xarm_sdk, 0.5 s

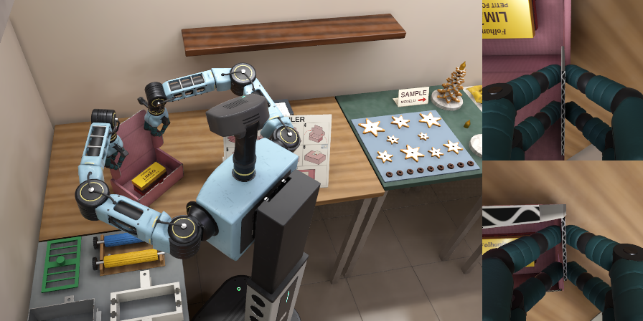R 563 -113 201, 24 -10 -97, -1 -99 10, 0, tips 18 -6 130, 19 7 130, -19 8 131, -19 -5 131. L 563 103 192, 7 0 -100, 2 100 0, 0, tips 19 7 130, 19 -6 130, -19 -6 131, -19 7 130. Base. Camera -423 657 1351, 41 -54 -73, -78 -62 3
right.set_servo_cartesian([562.5, -112.7, 201.4, 173.9, -13.8, 1.0])
right.set_gripper_position(0)
right.move_thumb(18.5, -6.5, 130.3)
right.move_index(18.6, 6.6, 130.4)
right.move_middle(-18.6, 7.9, 130.9)
right.move_ring(-18.6, -5.2, 130.7)
left.set_servo_cartesian([563.1, 102.6, 192.1, 179.9, 3.9, 179.0])
left.set_gripper_position(0)
left.move_thumb(18.6, 6.6, 130.5)
left.move_index(18.6, -6.4, 130.5)
left.move_middle(-18.6, -6.1, 130.8)
left.move_ring(-18.6, 7.1, 129.8)
base.move(0.0, 0.0, 0.0)

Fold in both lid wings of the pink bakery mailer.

right.set_servo_cartesian([559.2, -103.0, 201.0, 174.1, -15.6, -7.0])
right.move_thumb(18.5, 8.4, 122.5)
right.move_index(18.6, -15.2, 117.1)
right.move_middle(-18.6, -16.8, 116.2)
right.move_ring(-18.6, 18.0, 116.6)
left.set_servo_cartesian([559.3, 102.1, 191.2, 180.2, 5.6, 187.1])
left.move_thumb(18.6, -9.7, 122.0)
left.move_index(18.6, 17.1, 116.2)
left.move_middle(-18.6, 18.2, 116.3)
left.move_ring(-18.6, -14.6, 116.8)
base.move(0.0, 0.2, 0.0)
